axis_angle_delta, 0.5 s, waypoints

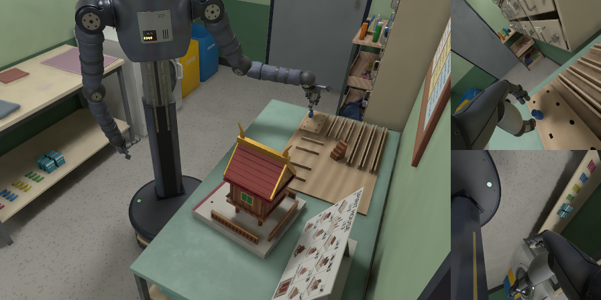R -157 -171 625, -63 68 -39, -27 -65 -71, 96, tips 15 -12 123, 21 106 124, 4 106 125, -13 107 122, -28 104 102. L 153 737 915, -4 4 -100, 65 -76 -6, 40, tips 14 -19 124, 24 -74 126, 6 -74 125, -10 -41 66, -21 -39 60. Base. Camera 1463 -147 1821, -75 24 -62, 30 95 1

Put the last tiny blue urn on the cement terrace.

right position: 0.0 0.0 0.0
left position: 0.1 -0.1 -5.1; rotation: 0.79 -0.60 -0.10 0.5; gripper: 4.0; thumb: 0.0 0.0 0.0; middle: 0.0 0.0 0.0; ring: 0.0 0.0 0.0; little: 0.0 0.0 0.0
